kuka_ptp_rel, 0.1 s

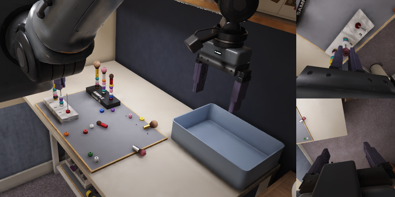R joints 2 132 6 126 -68 38 135, 344 -408 485, 0 0 -100, 0 -100 0, 94. L joints 84 80 -116 116 -61 -14 -118, 321 423 144, 0 0 -100, -87 -50 0, 19. Torso joints 688. Base. Camera -151 -746 792, 57 66 -49, 78 -62 7

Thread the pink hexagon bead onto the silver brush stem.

L: PTP_REL {A1 -1.31, A2 -0.93, A3 -0.41, A4 -1.24, A5 1.76, A6 -0.28, A7 -0.54}
L: GRIP(14.8)
